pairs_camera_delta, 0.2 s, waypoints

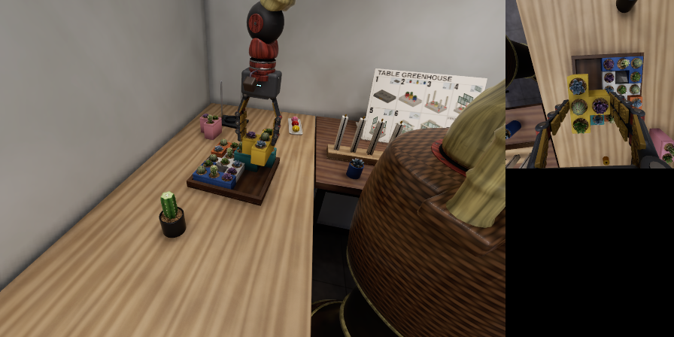R 14 -93 672, -5 82 57, -95 -22 23, 82. Base. Camera 464, 4 -82 -57

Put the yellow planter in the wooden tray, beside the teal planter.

position x=-2 y=+13 z=+10 rotation rx=-0.3 ry=-0.4 rz=-0.4 grip=-12 | base forward=+0 left=+0 turn_left=+0.0
